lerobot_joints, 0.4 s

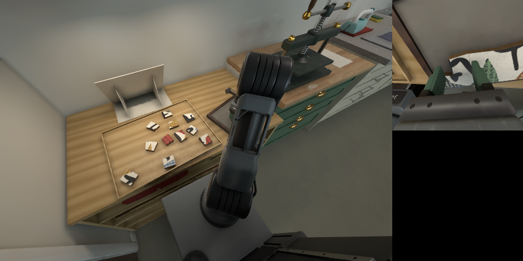R joints 44 30 106 0 44 -58, 385 -309 62, 1 0 -100, 25 -97 0, 56. Torso joints 448. Base. Head -27 54. Camera 4 133 666, 52 -27 -81, -46 -89 0
{"j1.pos": 43.6, "j2.pos": 29.9, "j3.pos": 105.9, "j4.pos": 0.2, "j5.pos": 44.0, "j6.pos": -58.4, "grip.pos": 59, "t1.pos": 447.7, "forward.pos": 0.0, "left.pos": 0.0, "turn_left.pos": 0.0, "pan.pos": -27.3, "tilt.pos": 54.0}

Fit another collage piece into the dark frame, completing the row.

{"j1.pos": 32.3, "j2.pos": 28.7, "j3.pos": 106.9, "j4.pos": -0.1, "j5.pos": 44.2, "j6.pos": -43.3, "grip.pos": 64, "t1.pos": 447.7, "forward.pos": 0.0, "left.pos": 0.0, "turn_left.pos": 0.0, "pan.pos": -27.3, "tilt.pos": 54.0}
